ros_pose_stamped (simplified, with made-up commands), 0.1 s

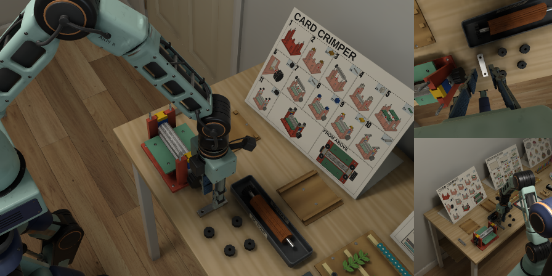R 442 -232 67, 0 0 -100, -4 -100 0, 35. Base. Camera 63 -766 1104, 35 51 -78, 83 -56 1
pose: {position: {x: 0.4421, y: -0.2324, z: 0.0666}, orientation: {x: -1.000, y: 0.019, z: -0.002, w: 0.000}}
gripper: {position: 0.0347}
base: {forward: 0.0000, left: 0.0000, turn_left: 0.000}

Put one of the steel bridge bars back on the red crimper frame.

pose: {position: {x: 0.4427, y: -0.2315, z: 0.0556}, orientation: {x: -1.000, y: 0.019, z: -0.004, w: -0.002}}
base: {forward: 0.0001, left: -0.0001, turn_left: 0.000}
